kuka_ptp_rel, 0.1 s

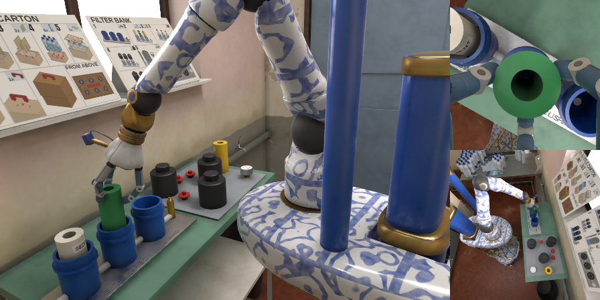R joints -78 22 -41 120 43 22 82, 419 331 196, 31 30 -90, 25 -94 -22, 52, tips 0 -34 146, 32 18 146, -26 16 145. Torso joints 566. Base. Camera -276 679 541, 64 -70 -32, -75 -66 -5

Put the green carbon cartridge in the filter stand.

PTP_REL {A1 2.54, A2 0.93, A3 2.95, A4 0.47, A5 2.71, A6 -1.72, A7 -2.76}
GRIP(36.7)
